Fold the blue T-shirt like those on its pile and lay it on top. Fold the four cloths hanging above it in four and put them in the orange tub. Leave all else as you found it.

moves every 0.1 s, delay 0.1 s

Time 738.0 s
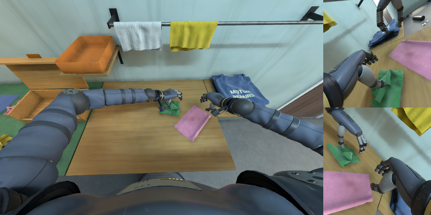C554 R562628346492597524468475591039t515520624i521574625m504575625r488574622l473576610e631572257 L520640362533593517418537456072t515496625i521409626m504409625r487409622l472407608e418576309 E497554

R481506498506500502500t500501500i500497500m500497500 L496500500501489500500t500497500i500501500m500501500
R477509499508500502500t500503500i500499500m500499500r500495500l500495500 L498500499501487500500t500501500i500498500m500501500r500501500
R475511499508500503500t501508498i500496499m500497499 L498501498501487501500t500501500i500501500
R475511498508500503500t500503500i500496500m500496500r500496500l500496500 L498500498501488501500i500498500l499501500
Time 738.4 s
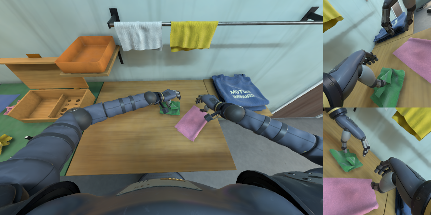C554 R553631346488593534469464588032t515524624i521571625m504572625r488570622l473572610e626584256 L519640362529593523428537441070t515495625i521409626m504410625r487409622l473408608e417595298 E497554

R475512498508500503500t500502500r500497500l500497500 L499500499500490500500t500496500i500501500m500501500
R476513498508500503500t499500501i500497501m500497501r500495500l500495500e482532493 L499500499500491500500t500500499i500502500
R476515499508500502500t499502500i500496500m500496500e480532492 L499500499501494500500t500498500i500501500m500501500
R477515500508500502500t500503500i500495500m500495500r500496500l500496500 L499501499501496500500t500491500i500505500m500503500
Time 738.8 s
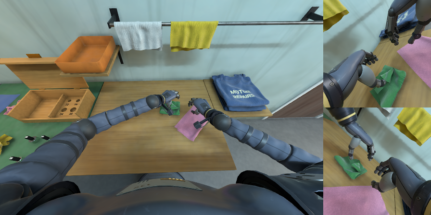C554 R544635346485589543470454584025t515528624i521567625m504568625r488566622l473568610e621595254 L518640362525593527437537432068t515493625i521409626m504411625r487409622l472409608e419601294 E497554

R477515502508500503500t500503500i500495500m500495500 L500501500500498500500t500502500i500501500m500499500
R478516504507500503500t500503500i500496500m500496500r500497500l500497500 L500504499m500499500
R479517506507500502500t500503500i500497500m500496500 L500506500
R481518508507500502500t500503500i500497500m500496500r500497500l500497500 L500509500e501500500
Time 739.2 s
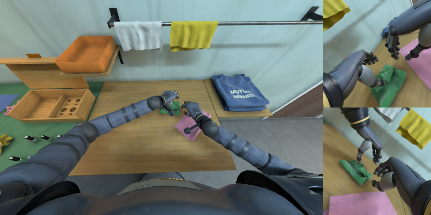C554 R534641347482583553472444578016t515531624i521561625m504563625r488562622l472564610e610608250 L518640362524593528439537430067t515493625i521411626m504411625r487409622l472409608e420603293 E497554

R484520509505500502500t500503500 L501512500
R488522508503500502500m500499500 L500515500
R493521505502500501500t501507498i500495498m500498499e480514494 L500518499
R497519502t500501500i500498500m500499500 L499518500
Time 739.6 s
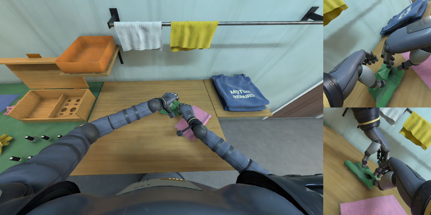C554 R527650351479578559474437574009t515534624i521558625m504559625r488559622l472561610e597619246 L518646361524593528439537430070t515496624i521411626m504411625r487409622l472409608e421604292 E497554

R499513501t500506498i500496499m500498499r500494500l500494500 L500515500
R500508501t500509497i500495498m500497499 L500510500
R500504500t500498501i500501500m500501500r500496500l500496499 L500505499
Rt500499500i500501500m500500501r500498500l500498499
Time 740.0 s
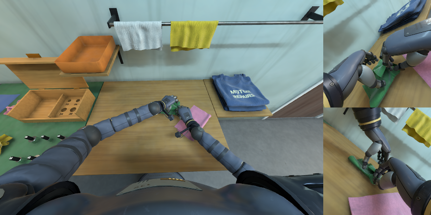C554 R526656351479578560474437573000t515541622i521554624m504557624r488554622l472556610e592622244 L518652361524593528439537430070t515496624i521411626m504411625r487409622l472409608e422607290 E497554

R500500500t500501500i500499500m500499500l500499500 L500500500
Rm500499500
Rt500501500i500499500
Rr500499500l500499500
R500501500t500497501
R500503500t500497501i500501500
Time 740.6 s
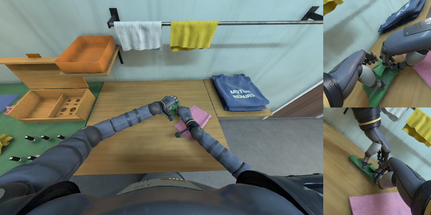C554 R526656352479578560474437573000t515541622i521554624m504556625r488552622l472554609e592622244 L518652361524593528439537430070t515496624i521411626m504411625r487409622l472409608e423607290 E497554

Rt500496501
Ri500501501
Ri500501501
R500501500t500497501
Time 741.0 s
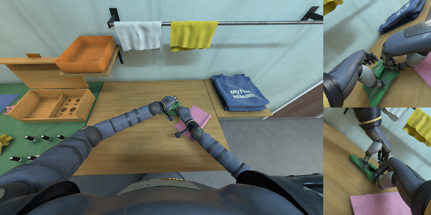C554 R526657352479578560474437573001t516540623i521555625m504556625r488552622l472554609e591622243 L518652361524593528439537430070t515496624i521411626m504411625r487409622l472409608e423607290 E497554

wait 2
L502500504
L505500508
Rt500496501 L508500512
L509500515
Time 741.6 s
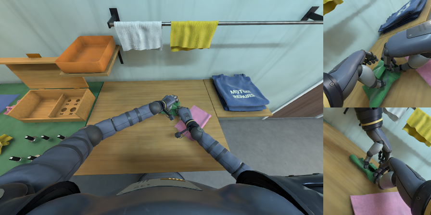C554 R526657352479578560474437573001t516540623i521555625m504556625r488552622l472554609e591622243 L519652364524593528439537430070t515496624i521411626m504411625r487409622l472409608e425606292 E497554

L511499516
L511500516
L512500515
L512501515
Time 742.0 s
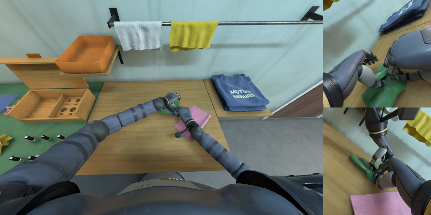C554 R526657352479578560474437573001t516540623i521555625m504556625r488552622l472554609e591622243 L524652371524593528439537430070t515496624i521411626m504411625r487409622l472409608e433603296 E497554

L512501515
L512501515
L512501515
Rt499495502i500503500m500502501r500506499l500505500 L513501515
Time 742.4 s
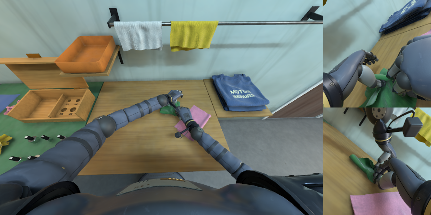C554 R526657352479578560474437573001t516540623i521555625m504556625r488552622l472554609e591622243 L528653376524593528439537430070t515496624i521411626m504411625r487409622l472409608e439600299 E497554

Rt499494502 L513501514e523484511
Rt499493502r500506500l500505500 L513501514e523480512
Rt499493502l500504500 L512501516
Rt500492502 L511500516t500498500
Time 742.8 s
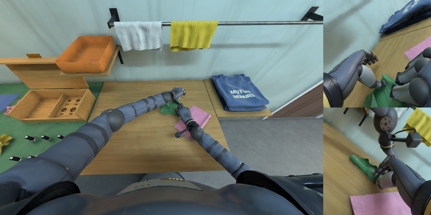C554 R526657352479577560474437573004t515539623i521558625m504558625r488557621l472558609e591622243 L534653382524593528439537430071t515497624i521411626m504411625r487409622l472409608e449593304 E497554

Rt500492503 L507493514
Rt500492502 L504487511t499495501
Rt500491502 L500484505500499500500
L496483500500498500500t500499500
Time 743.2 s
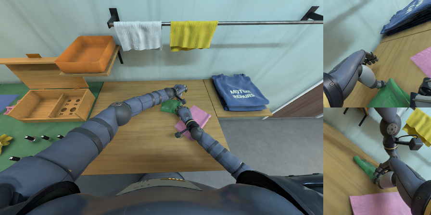C554 R526657352479577560474437573005t515538624i521558625m504558625r488558622l472561609e591622243 L537649388524593528439537430069t515496625i521411626m504411625r487409622l472409608e456586307 E497554

Rt500491502 L491484498500495500500
Rt501490502 L488487496500493500500t500501500
L485490495500493500500t500501500e477507498
Rt501490502 L484491495500493500500e478503500
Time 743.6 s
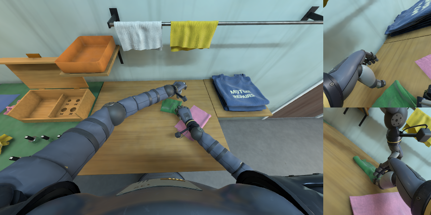C554 R526657352479577560474437573006t515537624i521558625m504558625r488558622l472561609e591622243 L534644387522593529444537426069t515495624i521411626m504411625r487409622l472409608e449589306 E497554

Rt501490502 L485494494500493500500e481504498
L488496493500493499500e485506496
Rt501490502 L491497495500495500500e489506496
L493499497500497500500e493504498
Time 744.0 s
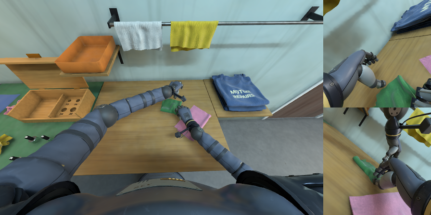C554 R526657352479577560474437573007t515536624i521558625m504558625r488558622l472561609e591622243 L528641385519593532452537420070t515496625i521411626m504411625r487409622l472409608e441591305 E497554

Rt501489502 L497500498e497502499
hold
hold
hold
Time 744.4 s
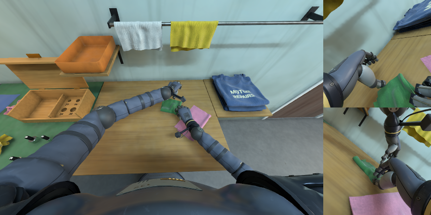C554 R526657352479577560474437573007t515536624i521558625m504558625r488558622l472561609e591622243 L526640384518593532455537419070t515496625i521411626m504411625r487409622l472409608e439592305 E497554

R501497496t501488502i500501500m500501500r500501500l501501500 L498498498t500498500i500499500m500501500r500502500l500501501
R503490492t501485502i500503500m500503500r500504500l501503500 L495495496t500493500i500502500m500502500r500504500l500503501
R509484487t500487501m500503500 L490495492t500497500m500503500
R515480484499499499500i500504500m500504500r500504500l500504500 L489496489499499501500t500497500m500504500r500504500l501504500
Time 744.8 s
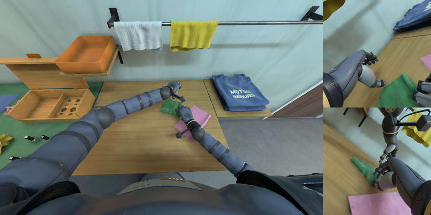C554 R527654349479578559474437573020t516525626i521560625m504560625r488561622l473563609e594621243 L524639382518593532455537419065t515492625i521412626m504412625r487412622l472411609e437592304 E497554

R522481485497497499500t499505499 L488499488498497502500i500503500
R527485488496495499500i500503500m500503500r500503500l500503500 L490500489496496502500t500498500i500499500m500501500r500503500l500502500
R530489490495494498500t499507499 L492501490495495502500t500492500i500503500m500502500
R531490491495494498500t500502499i500503500m500503500r500503500l500503500 L493501491495495502500t500497500i500503500m500503500r500503500l500502500
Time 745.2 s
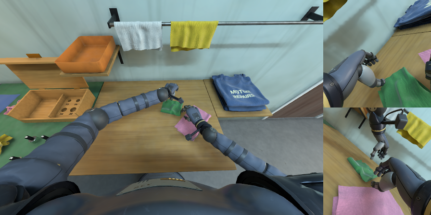C554 R537647343478581555469441574022t515527625i521564625m504564625r488564622l473567609e608611242 L519639378515594529458533416061t515490625i521413626m504415625r487416622l473414609e432593303 E497554

R532490492495494498500 L493502490495495503500i500503500l500502500
R531491492495493498500t500497500i500504500m500504500r500503500l500503500 L493501488495494503500t500499500i500503500m500504500r500503500l500503500
R531491492496493498500 L494502487493493503500t500499500i500504500
R532491492496494498500t500496500i500504500m500504500r500504500l500504500 L495503486492493502500t500497500m500504500r500504500l500504500
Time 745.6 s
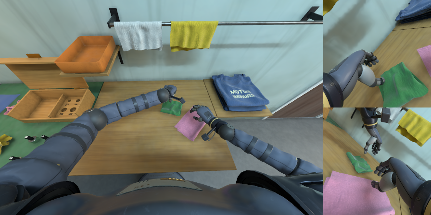C554 R550643339475585547460447575025t515527624i521567625m504567625r488568622l473570609e623593243 L516639373509597523464525410053t515487625i521417626m504419625r488419622l472417609e431594303 E497554

R532491492496494497500 L497504485491492503500i500504500e504498502
R532492492496493497500t500497500i500503500m500503500r500503500l500503500 L497506483491492503500t500496500r500504500l500504500
R532493492496493498500t500497500i500503500m500503500r500503500l500503500 L497507483492494502500t500490498i500505499m500503499
R532493493496494498500t500496500i500503500m500503500r500503500l500503500 L498509482494496502500t500499500i500502500m500501500r500503500l500502500
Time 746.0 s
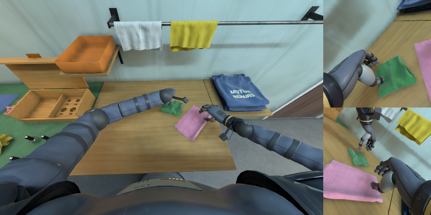C554 R564639335474588539451453573033t515523624i521571625m504571626r488571622l473573609e632576242 L514641365503599511474511404046t515483625i521422626m504422625r488423622l472421609e432594303 E497554

R529494493496494497500 L498510484497497501500t500496499i500505499m500503499
R524495494497495497500i500502500m500502500r500502500l500502500 L499512486t500502501i500502500m500502500l500501500
R518497495497497498500 L499511490t500497500m500501500
R512498496498498498500 L499509493t500502500m500501500
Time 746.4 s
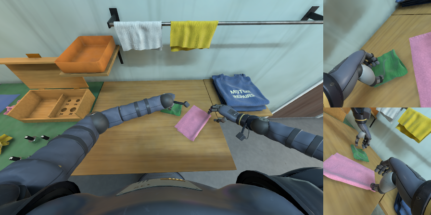C554 R576637332475591532443459571039t515520624i521574625m504574626r488574622l473576609e635563241 L514646359502600507477507403039t515480624i521426625m504425625r488425622l472423609e432597301 E497554

R507499498
L500502499t500502500
hold
hold
L500502498500501500500
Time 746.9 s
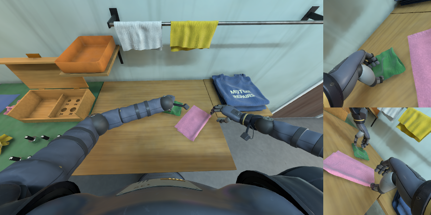C554 R578636331476592531442461571040t515520624i521574625m504574626r488575622l472577609e636560241 L514648358502600507477507403040t515481624i521426625m504426625r488425622l472423609e431598300 E497554

L500505496501502500500
L500509495502502500500
L501511496503502499500
L501513497502502499500
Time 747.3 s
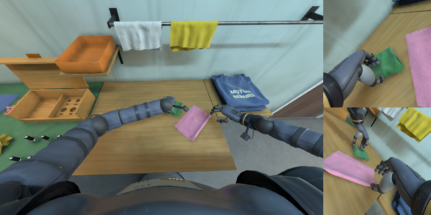C554 R578636331476592531442461571040t515520624i521574625m504574626r488575622l472577609e636560241 L514650356502600508475509404040t515481624i521426625m504426625r488425622l472423609e431599299 E497554

L500514497
L500512499e501502498
L500510500e501500500
L500507501501500500500
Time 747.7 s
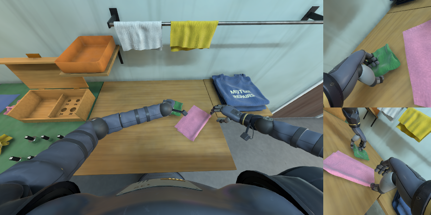C554 R578636331476592531442461571040t515520624i521574625m504574626r488575622l472577609e636560241 L514656355503599510473510404040t515481624i521426625m504426625r488425622l472423609e431602297 E497554

L500505501
L500503500
hold
R500500501
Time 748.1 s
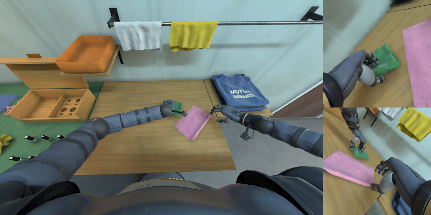C554 R578636331476592531442461571040t515520624i521574625m504574626r488575622l472577609e636560241 L514657356503599511473511404040t515481624i521426625m504426625r488425622l472423609e431602297 E497554

Lm500500501
Lt501498500i500502500m500502500r500502500l500502500
L499503501t501496500m500501500r500506500l500506500
L500503502t501490499i500505499m500502499
L500503503t502484497i500507498m500503499l500504500
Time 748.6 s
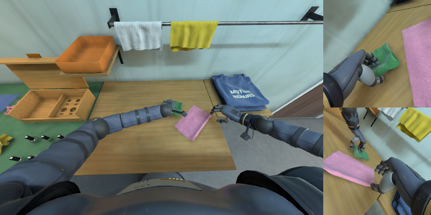C554 R578636332476592531442461571040t515520624i521574625m504574626r488575622l472577609e636560241 L514657356503599511473511404038t515480624i521428625m504427625r488429622l472427609e431602297 E497554

L500502503t501488498i500506499r500502500l500503500
L500501503t501488497i500506499m500504499r500503500l500503500
L500500502i500505500m500504500l500503500
L500500502t500493498i500505499m500504500r500503500l500503500
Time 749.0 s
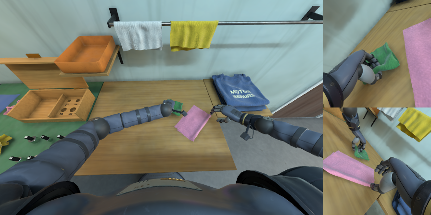C554 R578636332476592531442461571040t515520624i521574625m504574626r488575622l472577609e636560241 L514658357503599511473511404014t516463621i521436624m504431624r488433622l472431609e432602297 E497554

L501500502t500495499i500504499m500504500r500503500l500503500
L501500502i500504500r500503500l501503500
L500500502t500496500m500503500r500503500l501503500
L500500502i500504500m500503500r500503500l500503500
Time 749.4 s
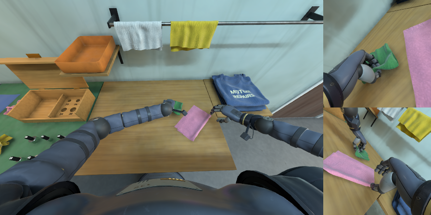C554 R578636332476592531442461571040t515520624i521574625m504574626r488575622l472577609e636560241 L515658358503599511473511404008t516460620i521439624m504435624r488436622l472434609e432601297 E497554

L500501502t500495499i500504499m500503500r500503500l500503500
L501501502i500504499m500503500r500503500l500503500
L501501503t500495499i500504499m500503500r500503500l500503500
Li500505499
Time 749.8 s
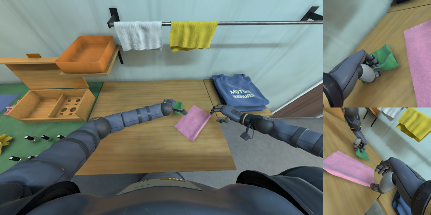C554 R578636332476592531442461571040t515520624i521574625m504574626r488575622l472577609e636560241 L515658359503599511473511404003t517458621i521441624m504438624r488440622l472438609e433601298 E497554

L500501502t500494499m500503500r500502500l500502500
L500501503t500494498i500506499r500502500
L500501503m500503499r500502500l500502500
Lt500493497i500507498m500503499r500502500l500502500
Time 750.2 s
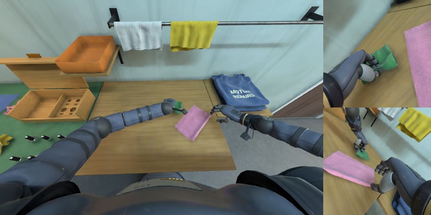C554 R578636332476592531442461571040t515520624i521574625m504574626r488575622l472577609e636560241 L515658360503599511473511404002t517458621i521442625m504440624r488443622l472441609e434601298 E497554

Lm500503499r500502500l500502500
hold
Lt500492498
hold
